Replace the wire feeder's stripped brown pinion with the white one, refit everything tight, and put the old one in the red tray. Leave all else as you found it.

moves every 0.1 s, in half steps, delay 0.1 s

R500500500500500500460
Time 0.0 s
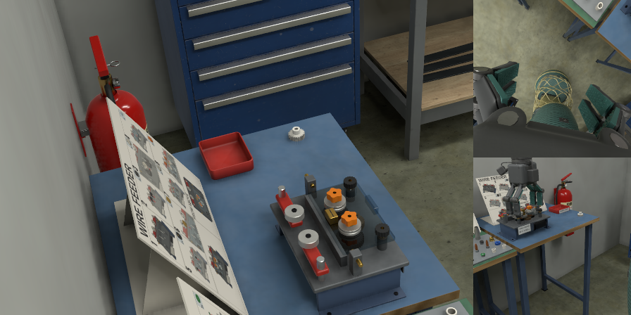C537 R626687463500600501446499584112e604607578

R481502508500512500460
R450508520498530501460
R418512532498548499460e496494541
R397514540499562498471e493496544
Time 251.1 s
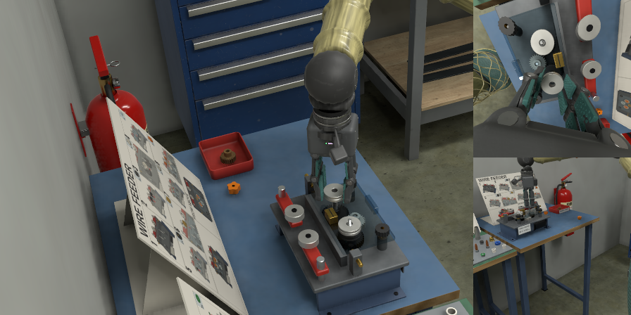C537 R521713502500600500403500525037e559646616

R500510500
R500510500
R502510499
R502510499
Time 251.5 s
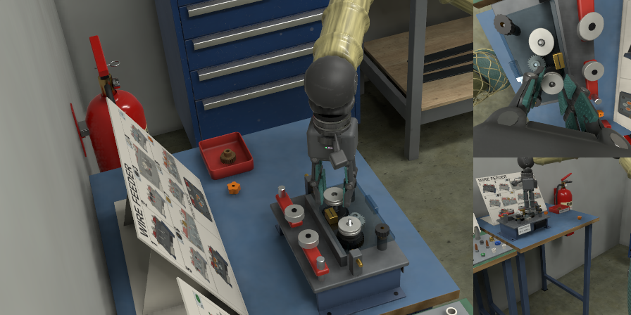C537 R521715502500600500403500525037e558646616

R500510500
R500510500
R500510500
R500508500
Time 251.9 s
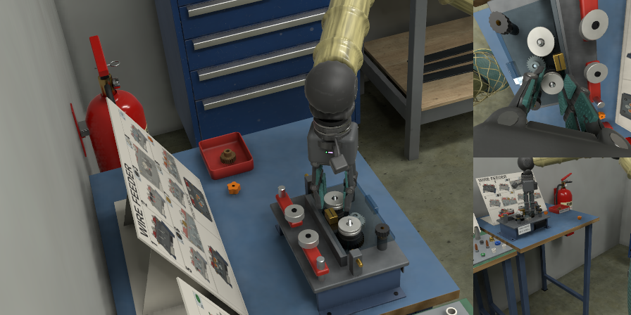C537 R521718502500600500403500525037e558647616

hold
hold
R500502500500500500514
hold
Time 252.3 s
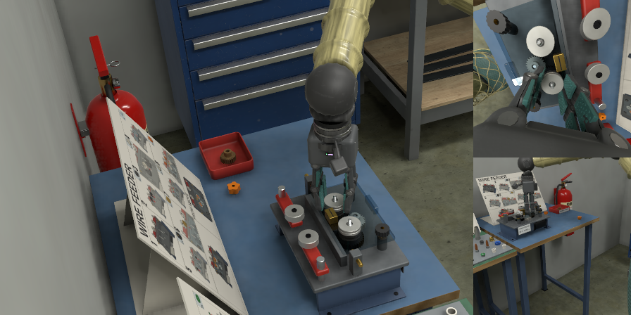C537 R521718502500600500403500525037e558647616

hold
R502500499
R502484499e499502502
R502456499
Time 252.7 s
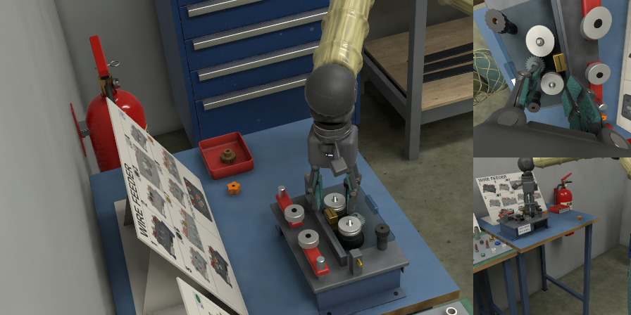C537 R521719502500600500403500525051e558647616

R501444516500492500490
R503450545500476500500
R503468579500460500500e503514579
R500488609500448500500e501532606
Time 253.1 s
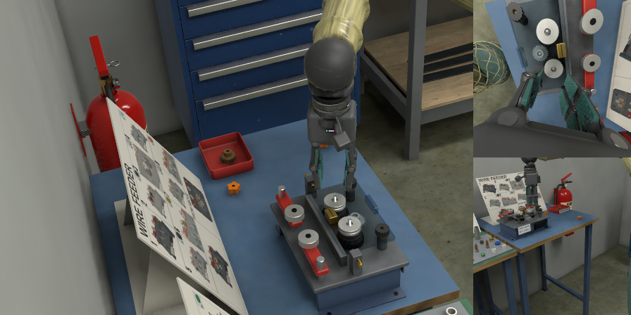C537 R522708509500600500401500513041e559646621

R501502625502442499500e506542622
R504510629502440499500e510548622
R505528626502438499500e512558620
R501550619502438499500e512568614
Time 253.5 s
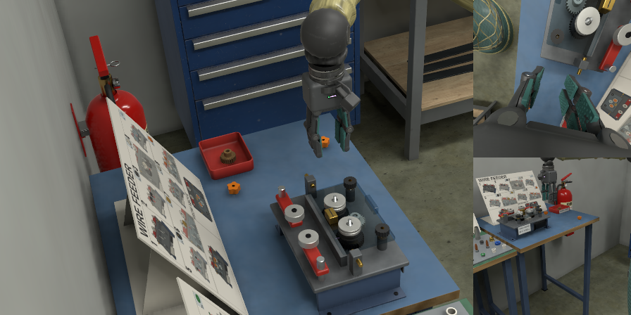C537 R522709535499600499405499470041e561654646

R500564617502438499500e514576607
R502570615501438498500e519582603
R505568611502440499500
R504568610502440499500
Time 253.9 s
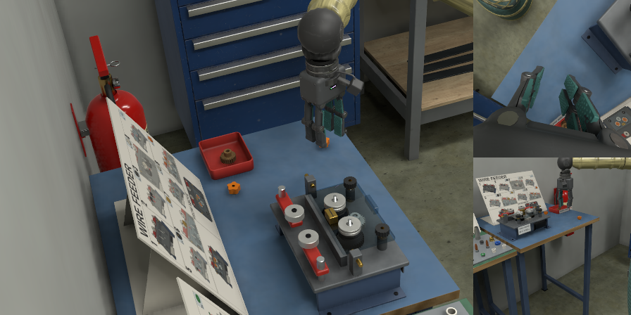C537 R522723560500600499428500430041e564670670

R503560597502446499500
R502552583502454499500
R502534556502468499500
R501514525
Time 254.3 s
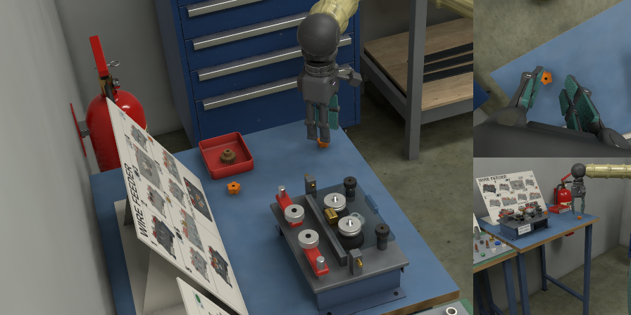C537 R522735580500600499459500409041e571686688

hold
hold
hold
hold
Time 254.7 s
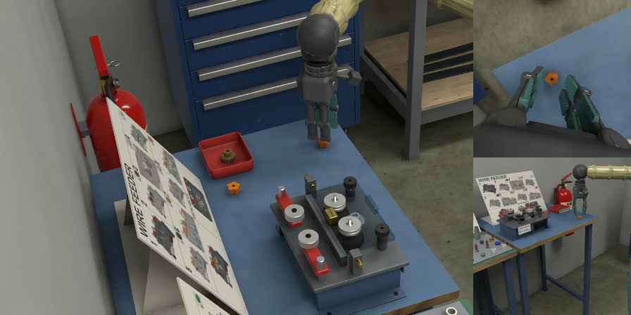C537 R522736582500600500461500408041e572689691

R500518500
R502534499
R502538499
R500528500500500500460
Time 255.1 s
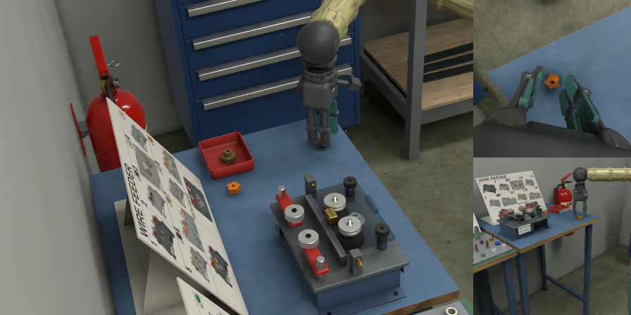C537 R522741582500600500461501408041e572690691

R500514500
R502504499
hold
hold
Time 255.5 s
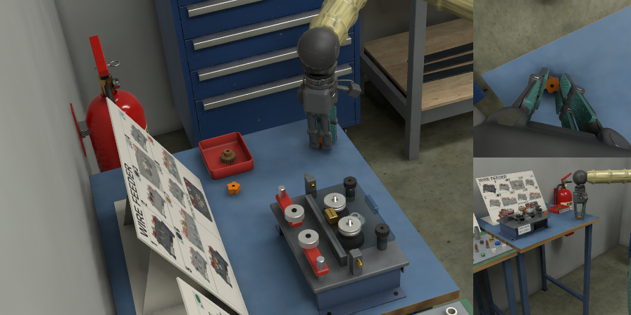C537 R522744582500600500461500408023e572691691

hold
R502472479500484500500e489490485
R502446453500470500500
R503432422501458502500
R506430398499450502500
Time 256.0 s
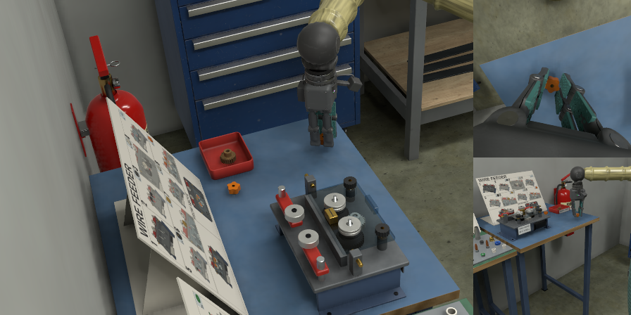C537 R522737576501600500475500403023e570688687

R507430387498446501500
R505432388500446500500e462440405
R504432390500446500500
R503434388498446501500
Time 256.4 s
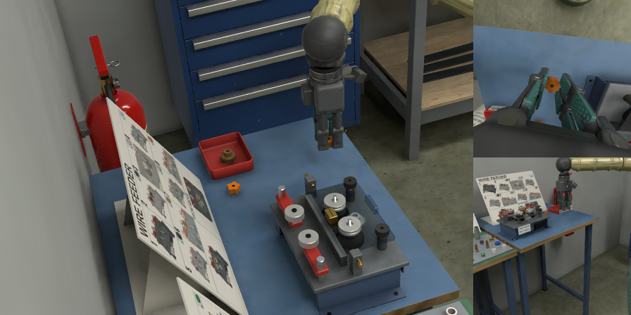C537 R523722552500600501515501401023e562673669

R505432386498444501500
R507436385498444501500e477460396
R505456381498446501500e475472393
R504474375498446501500e477478386
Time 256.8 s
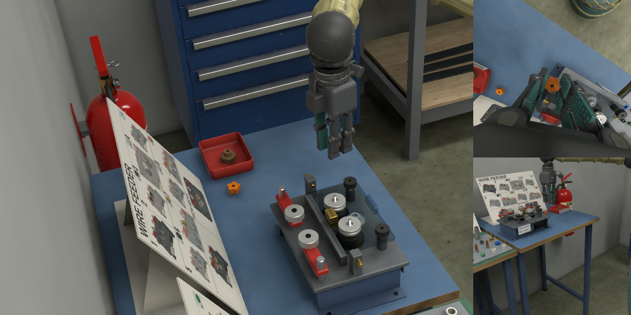C537 R524708527500600500554500416023e557662646

R504490371500446500500e480486381
R507496372500446500500e482494380
R506502383499452502500e486502393
R504506398497458503500
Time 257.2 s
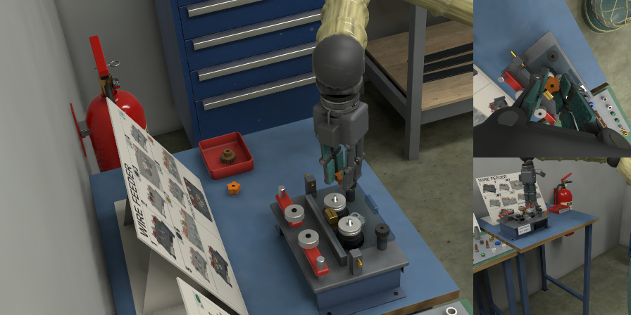C537 R525706500501600501583500444023e552658620

R502520426498466501500
R502528451498474501500
R499522477498486501500
hold
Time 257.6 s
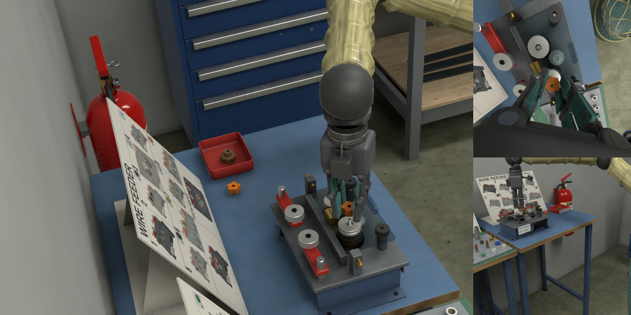C537 R526710485500600500594500465023e550660604

R501500502
hold
hold
hold
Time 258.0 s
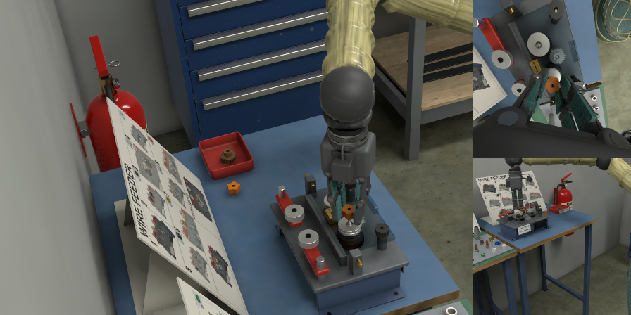C537 R526710485500600500594500465023e550660603

hold
R500504500
R500508500
R502510499
R502510499
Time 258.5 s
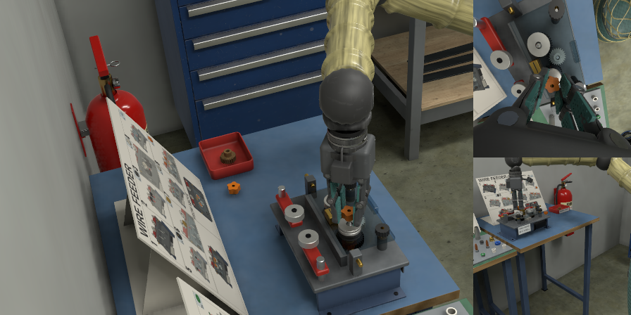C537 R526712485500600500594500465023e550661603

R500510500
R500510500
R500510500
R500508500
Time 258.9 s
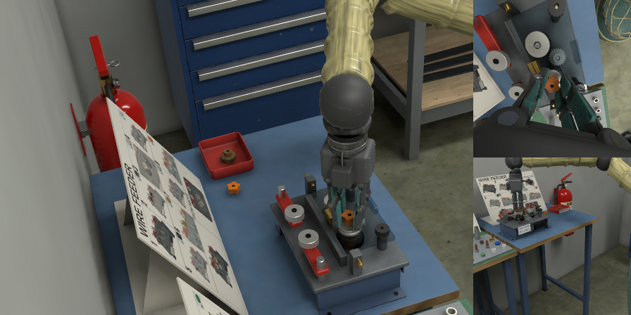C537 R526714485500600500594500465023e549661604

hold
hold
R500508500502544499500e501496498
R500508500502588499500e508484498
R500508500500606500500e512476498
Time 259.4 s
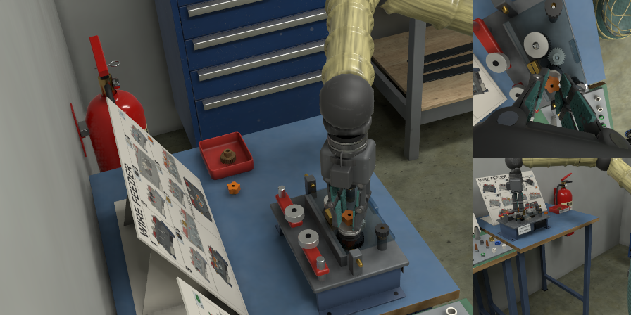C537 R526714485500600500589500454023e550661603

R500508500500608500500e516472497
R500506500502608499500e515472495
R500506500502610499500
R500506500500608500500e517468495
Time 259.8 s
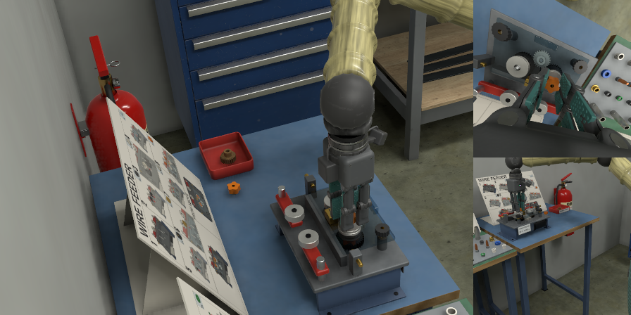C537 R526714485500600500530500405023e553655603

R500506500500608500500
R500506500500610500500e520468492
R500506500500608500500
R500506500499608498500
